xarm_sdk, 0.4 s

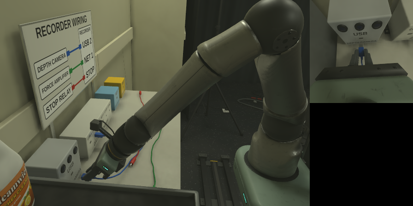R 600 150 56, 67 0 -74, 0 -100 0, 16. Base. Camera 367 643 537, 9 -90 -44, -99 -10 2
arm.set_servo_cartesian([600.4, 150.0, 55.7, 179.9, -42.2, 0.2])
arm.set_gripper_position(122)
base.move(0.0, 0.0, 0.0)

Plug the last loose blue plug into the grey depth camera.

arm.set_servo_cartesian([616.9, 147.7, 61.0, 179.4, -43.0, 0.4])
arm.set_gripper_position(0)
base.move(0.0, 0.2, 0.0)
